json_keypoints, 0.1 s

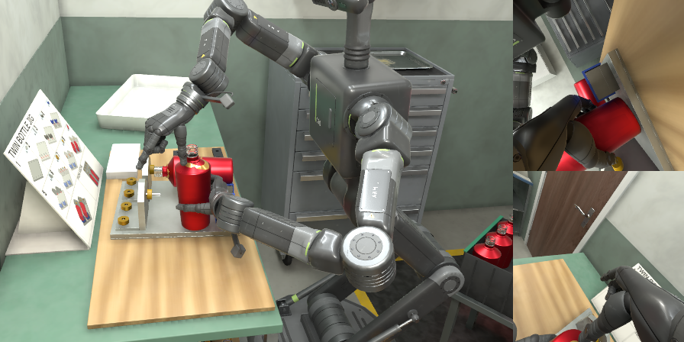R 517 131 228, 17 10 -98, 86 46 20, 70, tips 16 -11 123, 16 105 124, 6 44 74, -10 41 66, -22 39 59. L 444 80 94, 73 -62 -28, 66 75 4, 67, tips 15 0 124, 20 -83 126, 4 -83 125, -13 -83 121, -27 -88 109. Base. Camera 554 1194 762, -21 -86 -46, -98 21 5
{"right": {"points": [496.0, 118.8, 345.5, 477.8, 110.2, 218.8, 555.8, 152.2, 237.0], "thumb": [15.5, -11.0, 123.4], "index": [15.6, 105.3, 123.8], "middle": [6.3, 43.6, 74.0], "ring": [-9.5, 40.5, 66.1], "little": [-21.5, 38.6, 59.5]}, "left": {"points": [356.3, 155.0, 128.0, 472.8, 113.3, 96.4, 415.4, 47.5, 92.5], "thumb": [14.7, -0.5, 124.0], "index": [20.4, -83.2, 125.6], "middle": [4.3, -82.6, 125.5], "ring": [-12.8, -82.7, 121.4], "little": [-27.5, -88.0, 108.9]}, "base": [0.0, 0.0, 0.000]}

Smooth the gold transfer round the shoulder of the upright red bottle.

{"right": {"points": [493.6, 122.4, 349.5, 475.4, 113.7, 222.7, 554.3, 156.2, 241.5], "thumb": [14.8, -11.7, 123.5], "index": [15.6, 105.4, 123.7], "middle": [6.3, 43.7, 74.1], "ring": [-9.5, 40.6, 66.1], "little": [-21.3, 38.9, 59.0]}, "left": {"points": [357.2, 155.3, 126.5, 468.2, 108.2, 92.4, 420.4, 53.5, 89.8], "thumb": [15.6, -62.4, 108.0], "index": [20.4, -49.4, 117.6], "middle": [4.7, -61.5, 118.8], "ring": [-11.9, -71.9, 119.6], "little": [-27.2, -77.4, 110.9]}, "base": [0.0, -0.1, 0.000]}
